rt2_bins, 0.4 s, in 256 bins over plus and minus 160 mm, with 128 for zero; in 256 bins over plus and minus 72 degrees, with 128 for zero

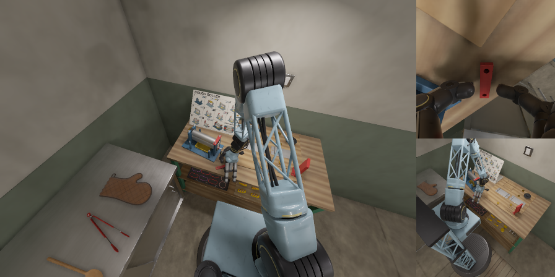R 485 266 879, -23 26 -94, -84 -54 6, 34, tips 0 -30 158, 30 125 157, 0 28 160, -30 122 159. Base. Head 17 52. Camera 13 249 1775, 59 17 -79, 29 -96 1

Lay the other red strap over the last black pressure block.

0 127 129 122 128 128 128 199 128 128 128 128 128 128 128 128 128 128 128 128 128 128 128 128 128
